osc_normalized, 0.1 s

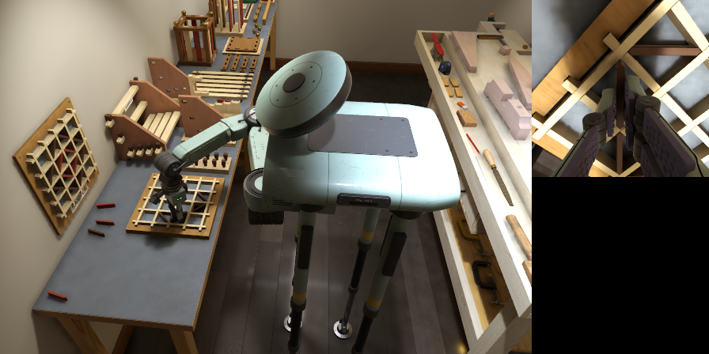R 562 -99 56, 4 -3 -100, 70 -71 5, 7. Base. Camera 129 834 1133, 9 -73 -68, -99 -11 -1

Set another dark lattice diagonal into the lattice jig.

[-0.001, 0.002, -0.016, 0.000, 0.000, 0.000, 0.99, 0.000, 0.000, 0.000]
